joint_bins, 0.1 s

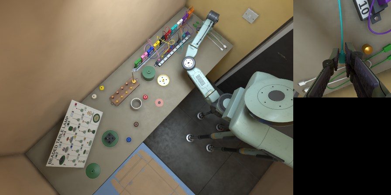R joints 21 88 73 74 -82 -104 40, 568 -520 77, 2 -4 -100, 73 -68 4, 12. Torso joints 611. Base. Camera 563 445 1440, 10 -21 -97, -87 -49 1

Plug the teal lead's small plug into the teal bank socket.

124 137 134 140 129 132 127 0 130 128 128 128
